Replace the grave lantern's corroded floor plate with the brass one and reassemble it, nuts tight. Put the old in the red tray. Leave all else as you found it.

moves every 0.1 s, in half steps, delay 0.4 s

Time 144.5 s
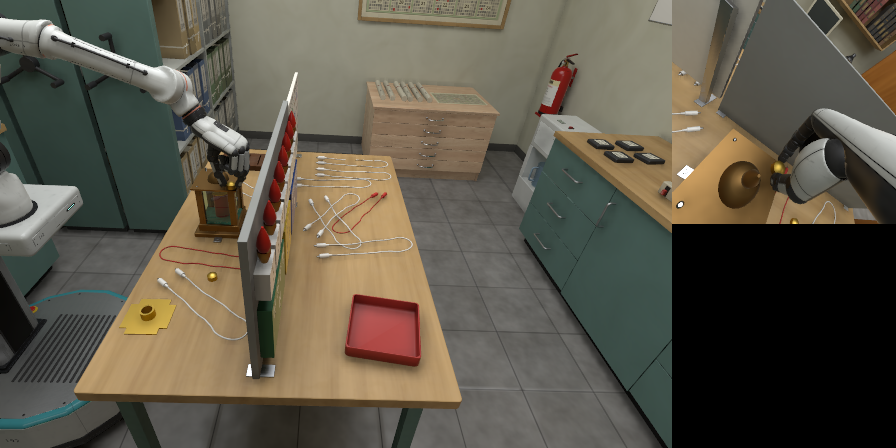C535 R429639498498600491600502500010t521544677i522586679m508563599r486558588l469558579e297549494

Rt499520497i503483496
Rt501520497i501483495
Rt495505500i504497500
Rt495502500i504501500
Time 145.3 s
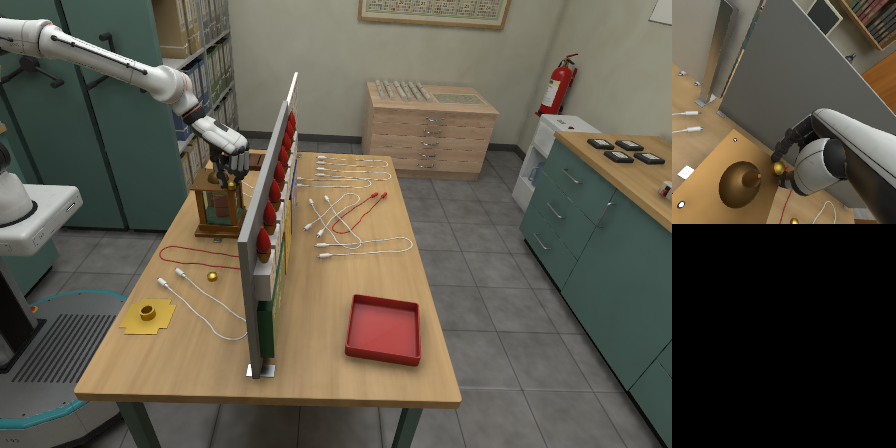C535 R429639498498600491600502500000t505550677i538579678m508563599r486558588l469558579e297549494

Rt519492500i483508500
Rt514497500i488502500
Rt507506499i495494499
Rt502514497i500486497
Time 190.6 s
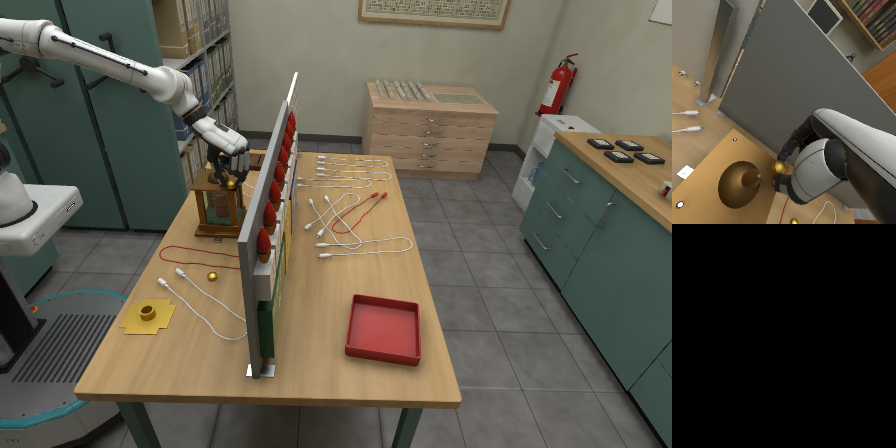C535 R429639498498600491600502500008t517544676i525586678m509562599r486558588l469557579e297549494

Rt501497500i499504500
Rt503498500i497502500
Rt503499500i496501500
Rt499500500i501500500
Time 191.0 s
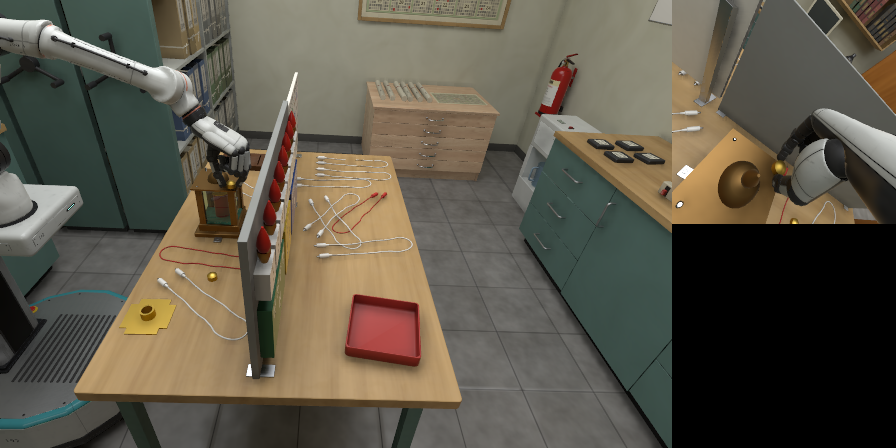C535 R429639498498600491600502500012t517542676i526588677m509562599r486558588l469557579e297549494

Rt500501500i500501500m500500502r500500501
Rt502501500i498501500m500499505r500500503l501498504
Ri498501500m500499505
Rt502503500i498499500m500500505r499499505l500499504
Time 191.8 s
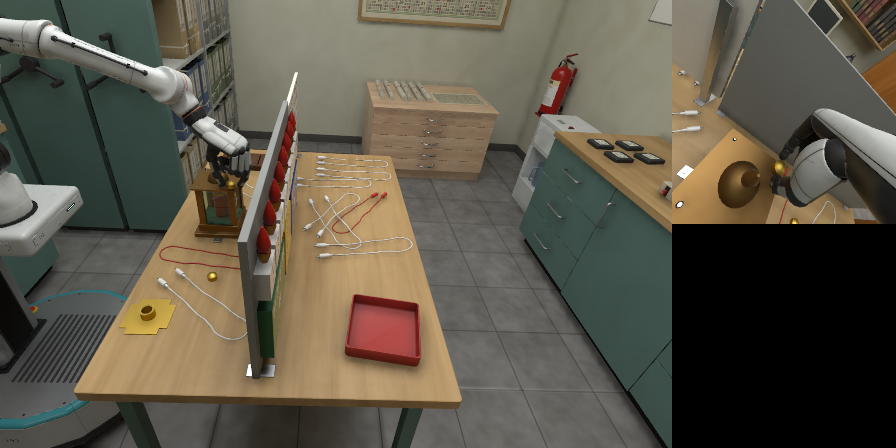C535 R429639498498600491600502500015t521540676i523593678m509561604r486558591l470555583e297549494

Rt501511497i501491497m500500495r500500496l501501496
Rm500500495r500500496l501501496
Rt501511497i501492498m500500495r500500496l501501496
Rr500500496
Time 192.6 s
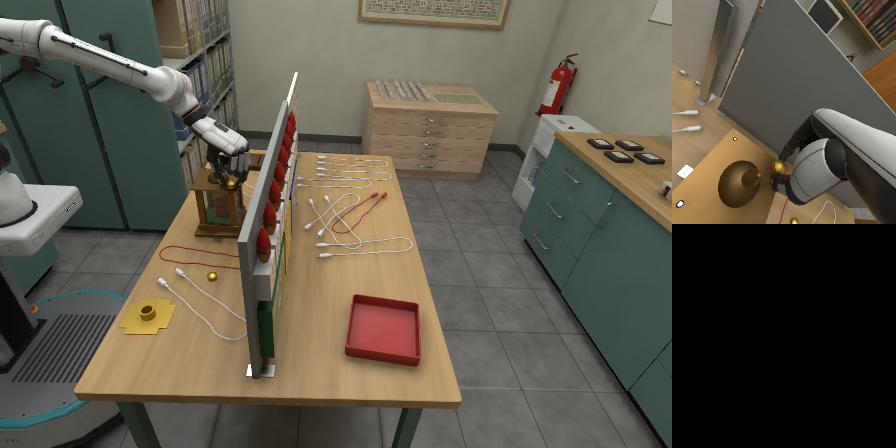C535 R429639498498600491600502500009t522544676i523588677m509562598r486557587l470557578e297549494

hold
R499496498m500501497r500502498l500501498
hold
R497494499i500492498m500502498r500502499
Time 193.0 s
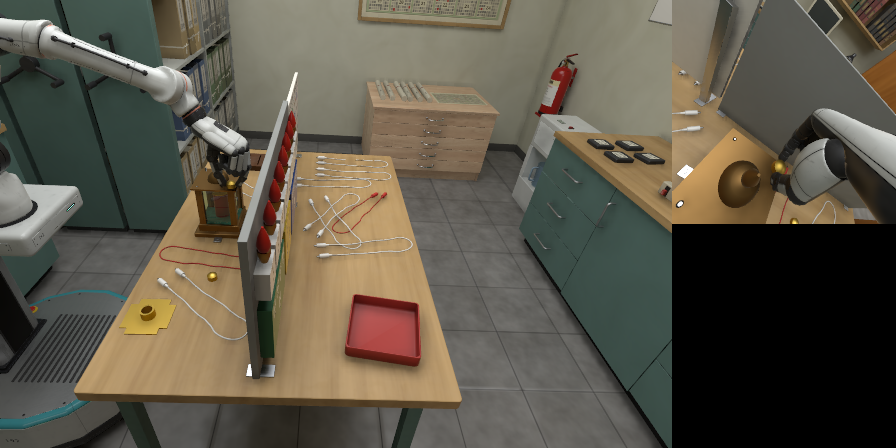C535 R429639498498600491600502500009t522544676i523588677m509562593r486558583l470558575e297549494

hold
hold
hold
R499498498
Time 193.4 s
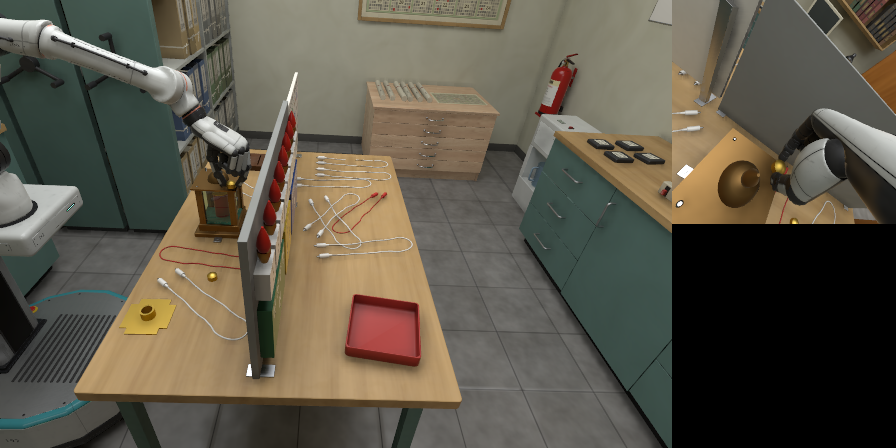C535 R429639498498600491600502500010t522544676i523588677m509563590r486559581l469559573e297549494

R499496498
hold
R499494498
R499490498i501490498r499501499
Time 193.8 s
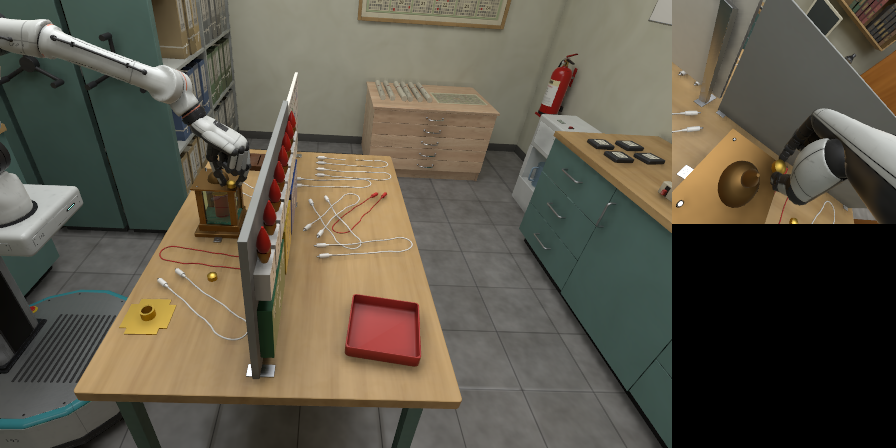C535 R429639498498600491600502500010t522545676i522588677m509564589r486560580l469559573e297549494

R497486499
R497480499
R497478499t500511498i502489497
R499482498
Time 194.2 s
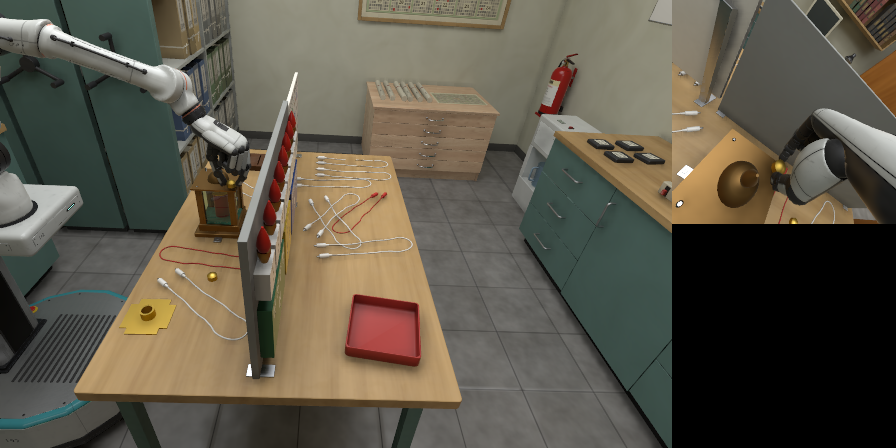C535 R429638498498600491600502500010t522545676i522588677m509564589r486560580l469559573e297549494

R499490498
R497494499
hold
hold
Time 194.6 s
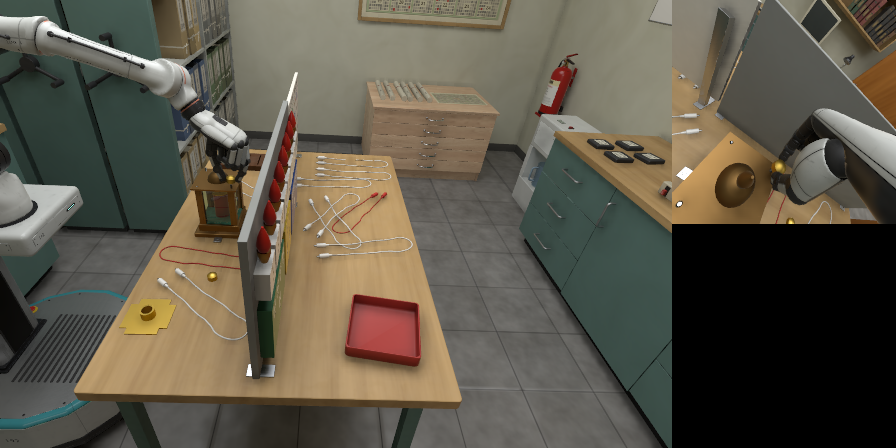C535 R429634498498600491600502500010t522545676i522588678m509564588r485561580l469559572e296549494

hold
R502490485
R503484467500496500500
R505498443500492500500
R508522425500490500500
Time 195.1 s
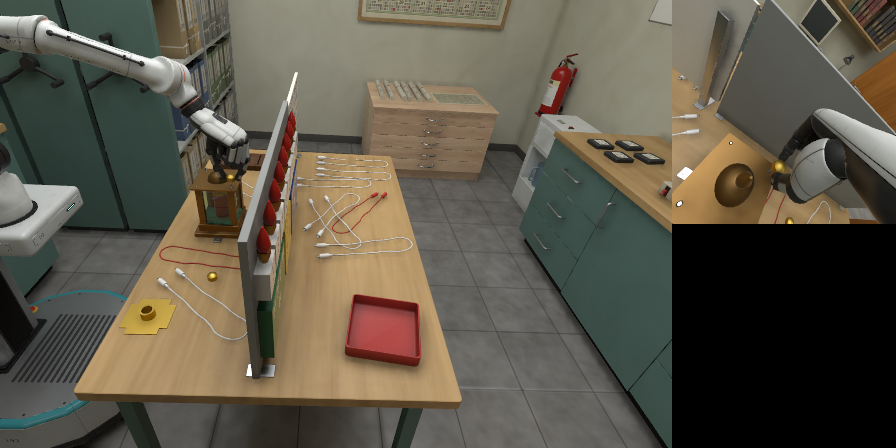C535 R429634498498600491600502500010t521545676i522588678m509564588r485561580l469559572e296549494

R510550417502490499500
R508566418502490499500
R507574419502492499500
R509572419501492497500
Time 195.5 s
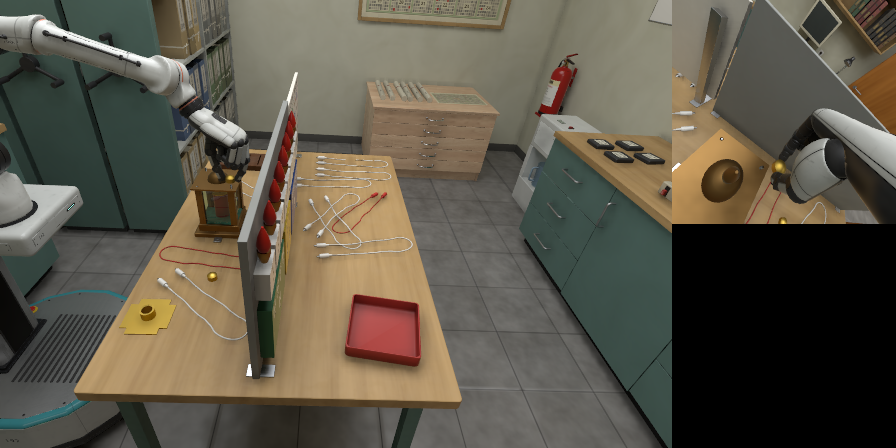C535 R430632491498600491600502503010t521545676i522588678m509564588r485561580l469559572e297549492

R509574419499490498500
R509574419499490498500
R509574419499490498500
R509572419501490497500
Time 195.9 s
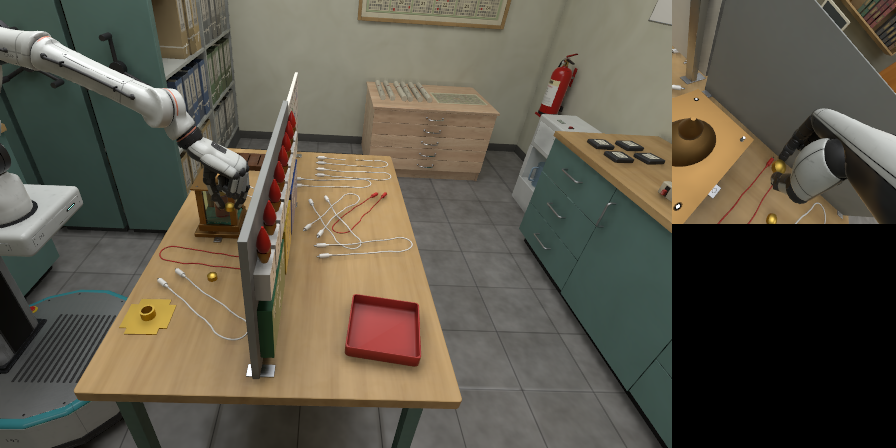C535 R433646474498600492599503511010t521545676i522588678m509564588r485561580l469559572e303553485

R508574420501490497500
R508570425499490498500
R507554442499492498500
R504534460
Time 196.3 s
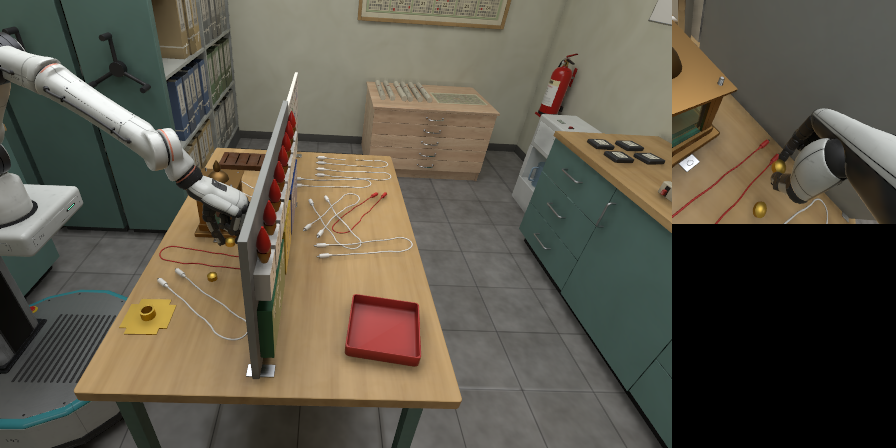C535 R435663456499600491598503519010t521545676i522588678m509564588r485561580l469559572e312560477

R500514481
hold
hold
hold
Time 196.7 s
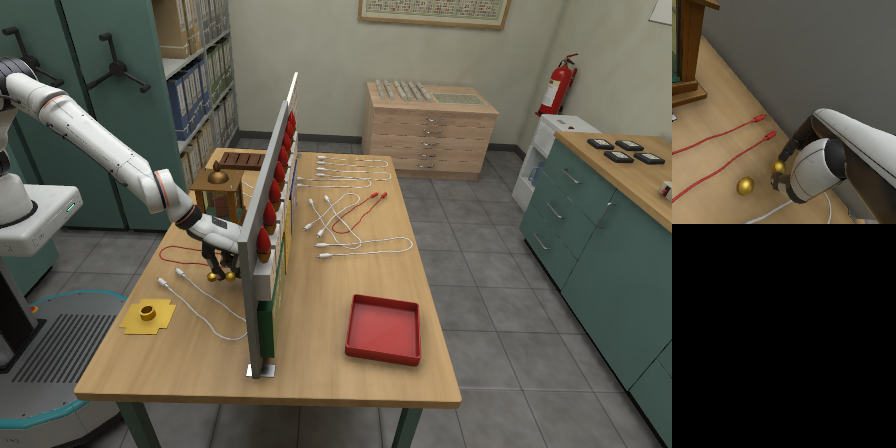C535 R437678440500600491596502526009t521545676i522588678m509564588r485561580l469559572e319570467

hold
hold
R499498503500498500500t502511497i501488496
hold
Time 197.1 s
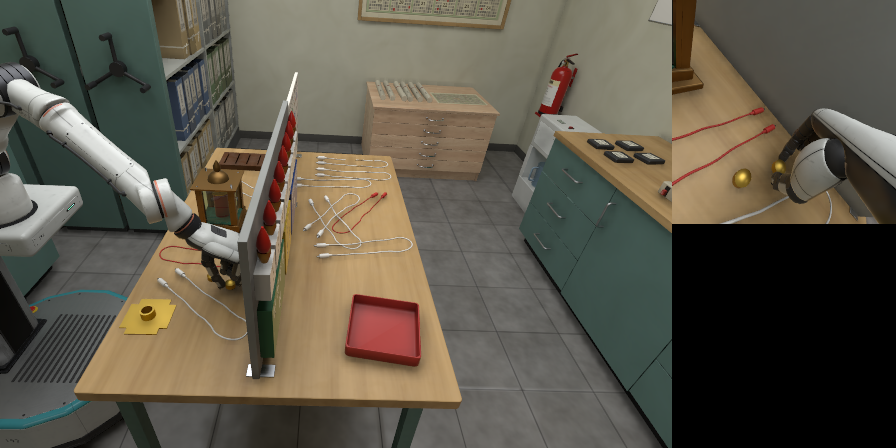C535 R438680437501600491596502526009t521545676i522588678m509564588r485561580l469559572e320571466

hold
R498496501
hold
hold
R498500501
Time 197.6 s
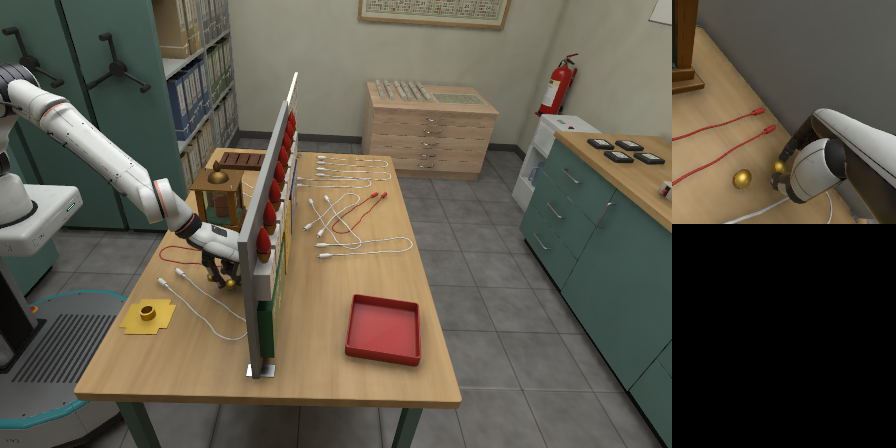C535 R438680438501600491596502527010t522545676i522588677m509564588r485561580l469559572e320572466

R498504501
R498506501
R498508501
R497508499
R497508499
R498498501
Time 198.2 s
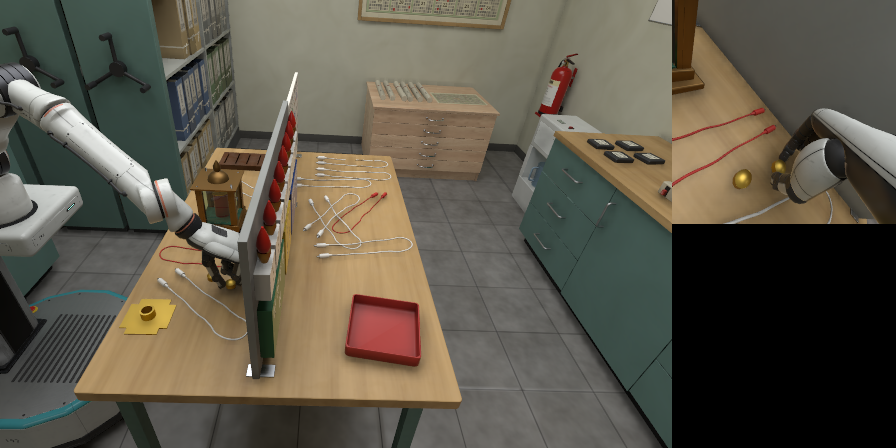C535 R438680438501600491596502527010t522545676i522588677m509564588r485561580l469559572e320572466

hold
hold
hold
hold
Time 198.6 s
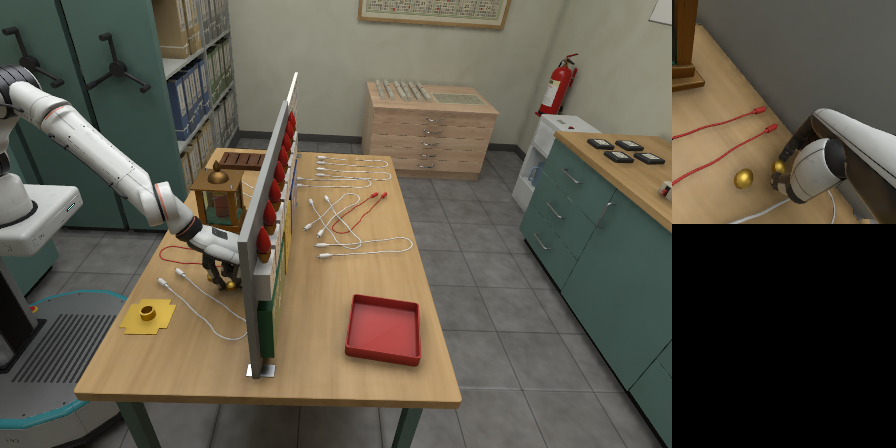C535 R438682438501600491596502527010t522545676i522588677m509564588r485561580l469559572e321572465

hold
R497498499t501510498i501491498
Rt500504499i500496499
Rt500499500i500501500
Rt500499500
Rt500499500i500502500
Rt500498500i500502500
Rt500496500i500504500
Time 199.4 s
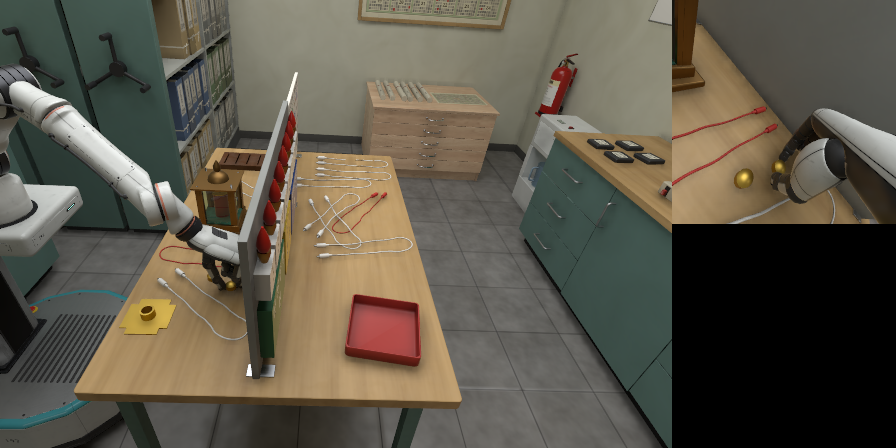C535 R438682438501600491596502527010t522545677i522588678m509564588r485561580l469559572e321572465

Ri500504500
Ri500504500
Rr501500500l499500500
hold
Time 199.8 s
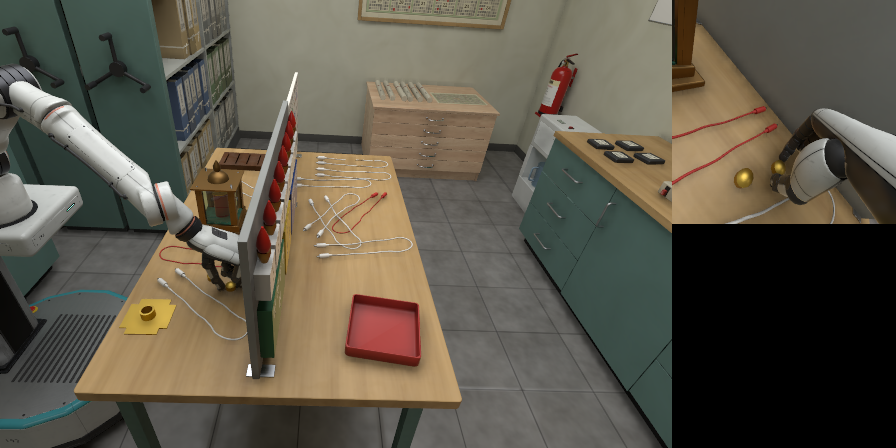C535 R438682438501600491596502527013t521542677i522590677m509564589r485561580l469559572e321572465

hold
R498484501i499501500
R498470501r499500500l501500500
R498464501t500499500i499499501m500498506r499499502l501500502
R498468501i500500501m500499508r500497509l502496505
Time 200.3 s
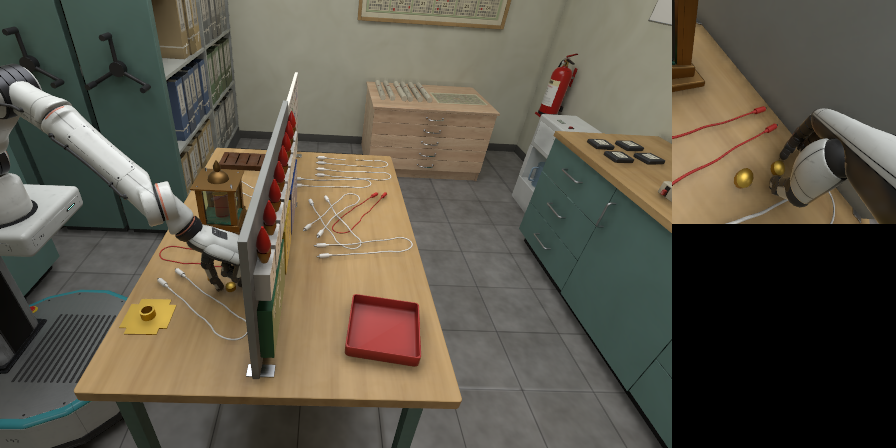C535 R438682438501600491596502527019t521539677i522594677m509564589r486561580l468559572e321572465

R498480501m500498511r500499507l502497506
Rm500500506r500499504l502497505
Rr500498505l501500507
Rm499500503
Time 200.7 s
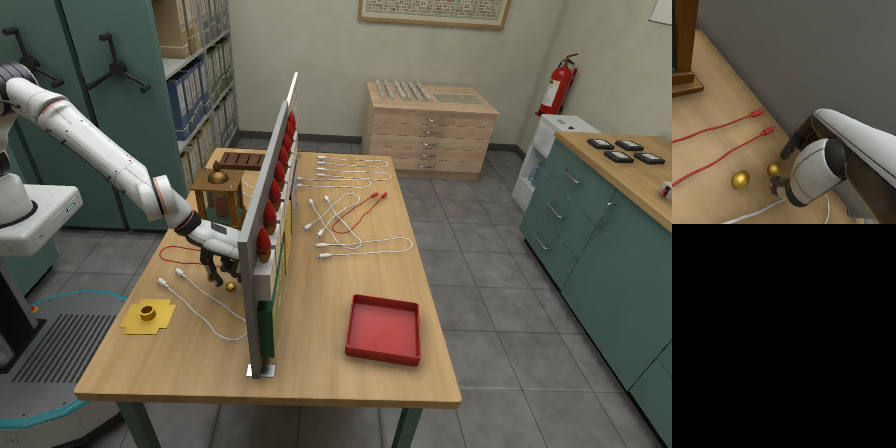C535 R438677438501600491596502527019t521539677i521595678m509563590r486560580l468559573e320571466

Rr500500502l500500501
Rt500494501i500508501m499500508
Rt500478503i502523503m499504530r500501500
Rt500462502i505539502m498532562r500500502l500500501
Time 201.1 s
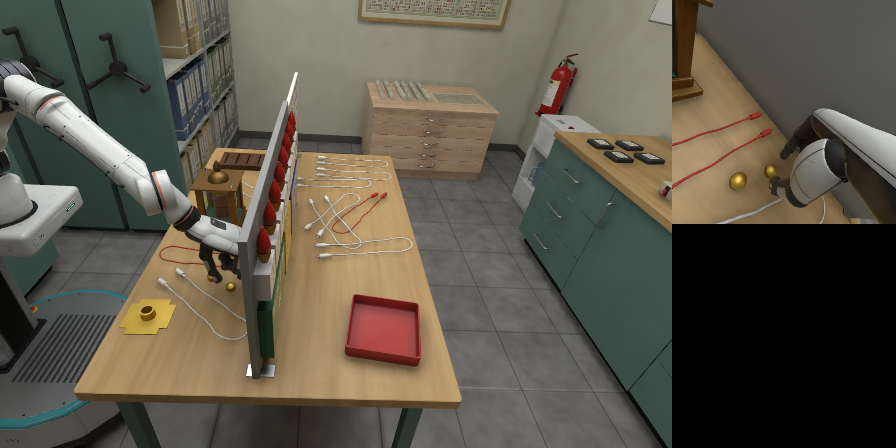C535 R438675438501600491596502527019t521538677i521595678m509562599r486558588l470555580e319570466

Rt501458498i509541497m497577566r500500503l500500502
Rt500467495i509528495m501574542l501500502
Ri507513496m503546512r500500502l501500502
Rt500493498m503522500
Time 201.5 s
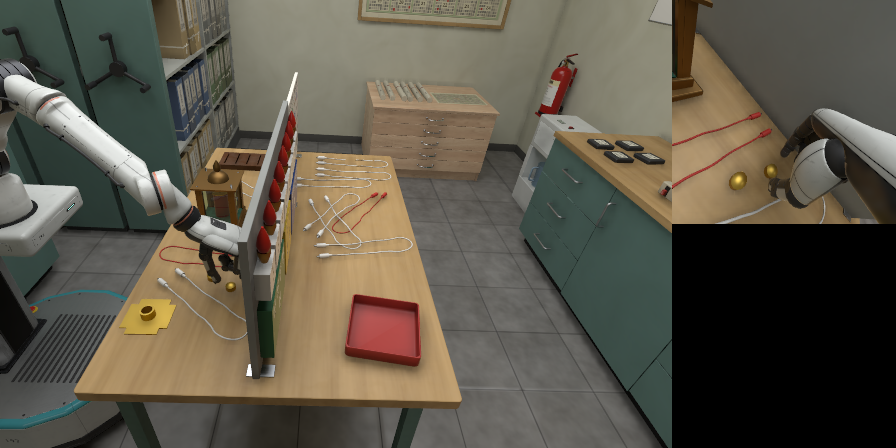C535 R438675438501600491596502527031t521531678i522605680m508560612r486557590l470555582e319570466

Ri502507498m501512500
Rm500511500
Rm500507499
R499490505500502500500t500511501i500495500m500496499
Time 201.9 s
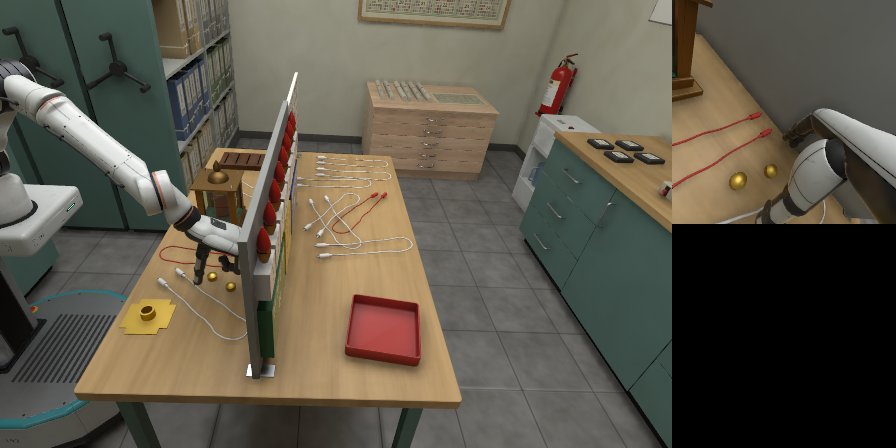C535 R438675438501600491596502527132t521486676i532642679m508637678r486557593l470555584e319570466

R496478516t500516502i500488501m500490499
R490458534500504500500t500516501i500488500m500489499
R483440553503506501500t500513500i500489500m500488500
R480424564503506501500t500512500i500489500m500488500
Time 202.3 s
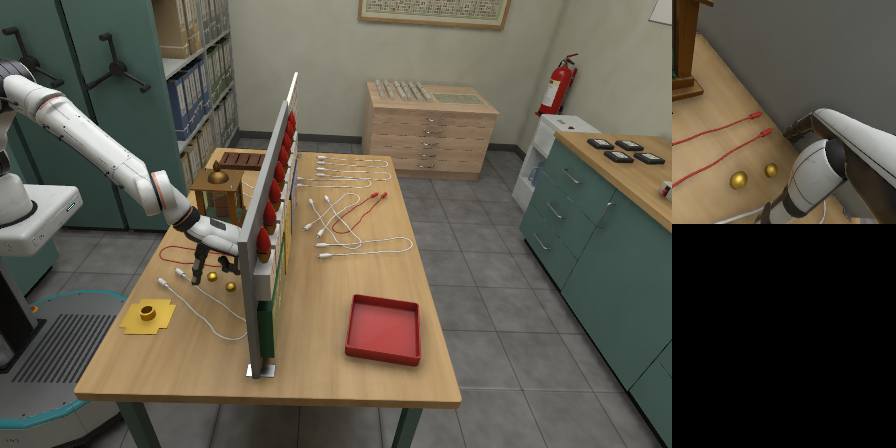C535 R437675438501600491596502527136t521485675i534648677m509647679r486557594l470555585e319570466

R478420567503506501500t500513500i500488500m500488500
R477420570503508501500t500513500i500489500m500488500
R477420570501508502500t500511500i500489500m500488500
R479420569501506502500t500509500i500488500m500488500
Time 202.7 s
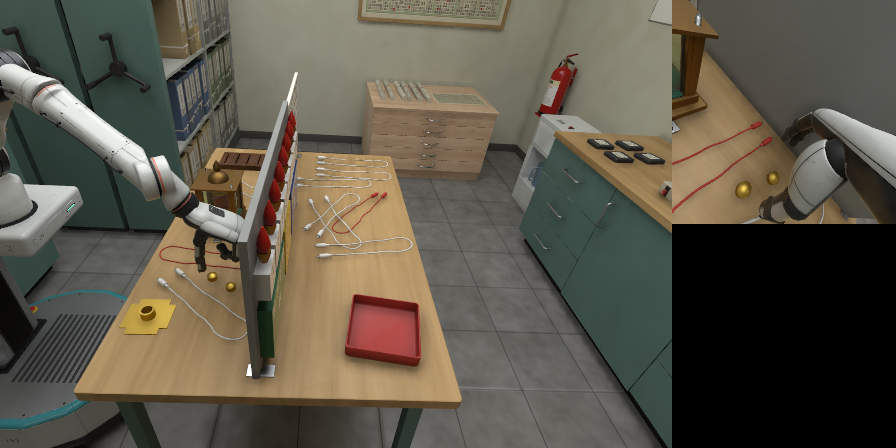C535 R436667445501600492597501524110t522503677i533633678m509635678r486557594l470555585e315564471

R478422567504506502500t500509500i500488500m500488500
R478422567504508502500t500508500i500488500m500488500
R477422570503508501500t500508500i500488500m500488500
R478428572503506501500t500508500i500495500m500495500
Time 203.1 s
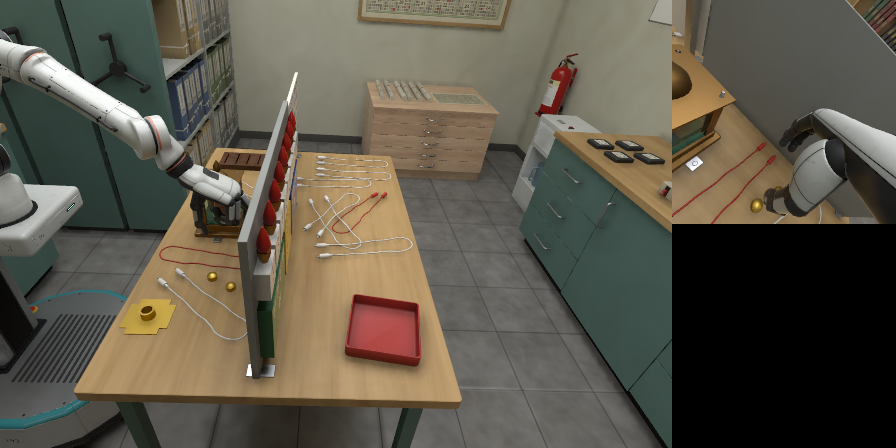C535 R431650460501600493598500518079t522519677i533619678m509619678r486557594l470555585e304554479

R477438573504506502500t500502500i500495500m500495500
R477450577504508502500t500503500m500497500
R475462581503508501500t500501500m500499500r500500499
R472476585503508501500t500506499i500496499m500497499r500500497l500501498
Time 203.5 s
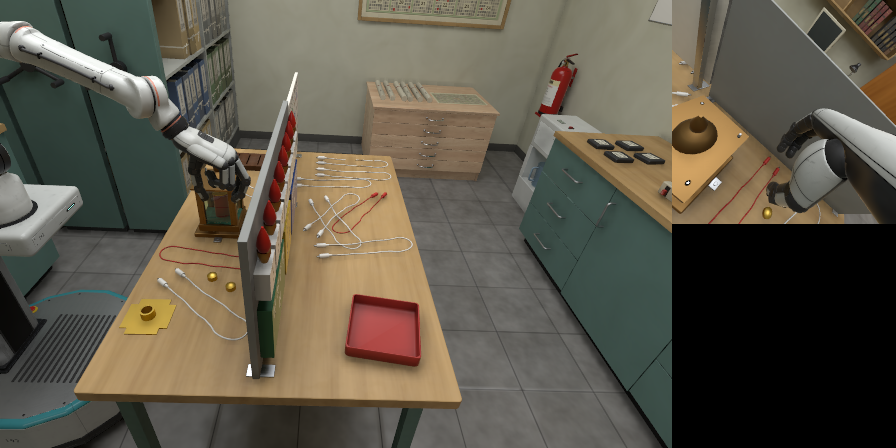C535 R427633475501600495599500512053t522529677i533603678m509604678r486557594l470555585e294548486

R472488588503510501500t500501500i500499500m500499500r499500500l500501500
R475496578503508501500i500501500r500500501
R480500559503506501500l500500501
R486502534
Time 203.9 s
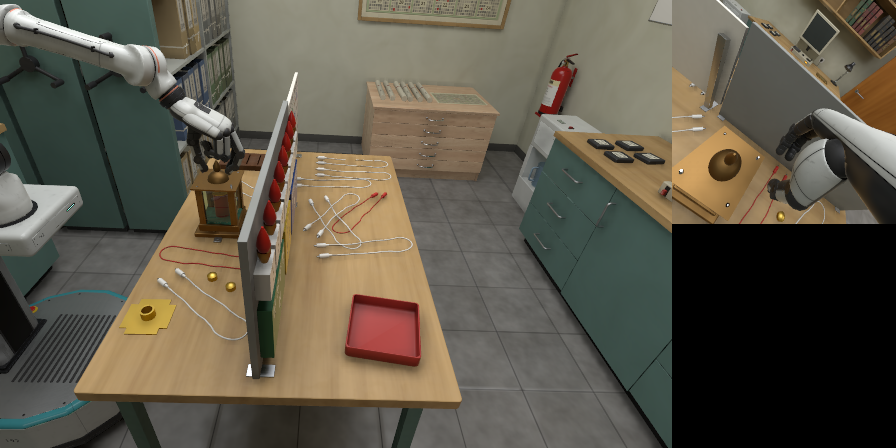C535 R422622492500600498600500506044t522533677i533598678m509599678r486557594l470555585e287545491

hold
R497498502
hold
hold
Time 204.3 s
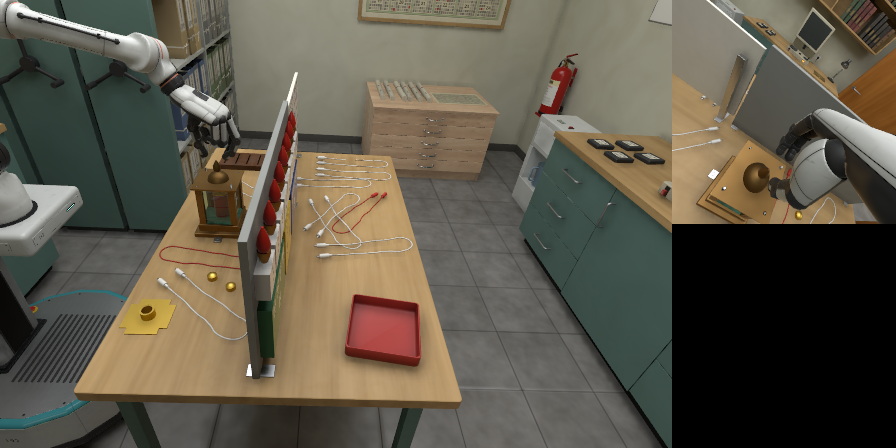C535 R417621509500600499600500500042t521535677i533598678m509598678r486557594l470556584e282544494

hold
hold
R498498497
hold
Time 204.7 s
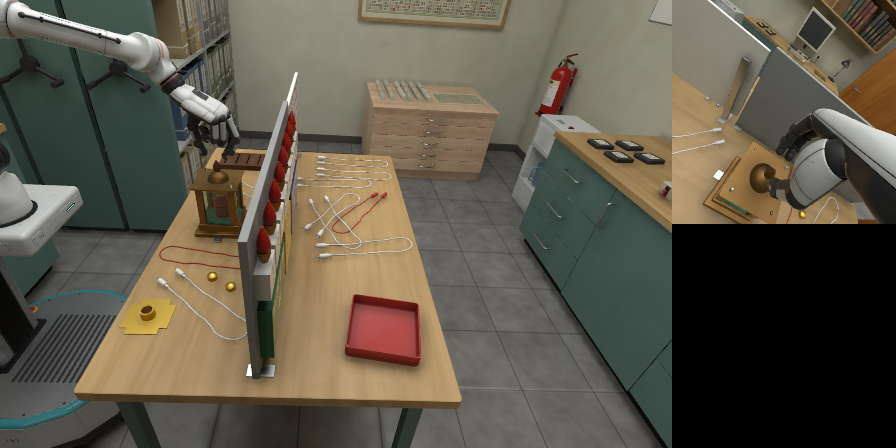C535 R416622511500600500600500500042t521534677i533598678m509598678r486557594l469556584e281544495

R498498497
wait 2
R497504499
R497512499
R497526499
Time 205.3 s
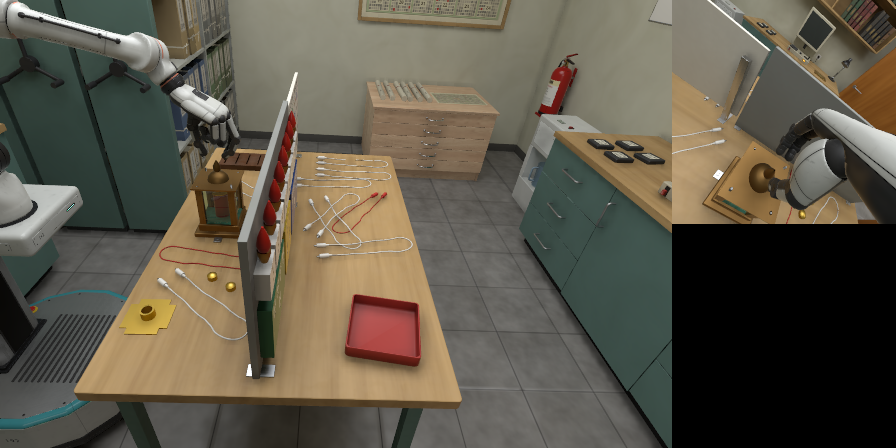C535 R416622511500600500600500500042t521534677i533598678m509598678r486557594l469556584e281544495

R497534499
R497538499
R497536499
R497528499
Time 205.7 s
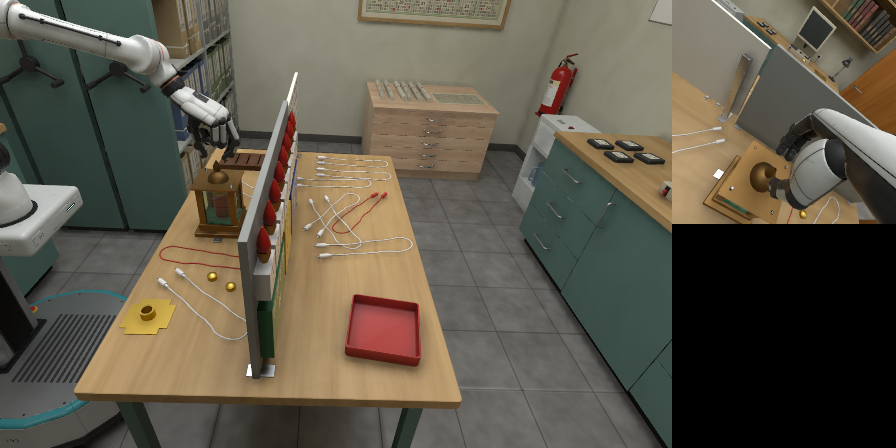C535 R416624511500600500600500500042t521534677i533598678m509598678r486557594l469556584e282544495

R497516499
R498506497
hold
R497498499
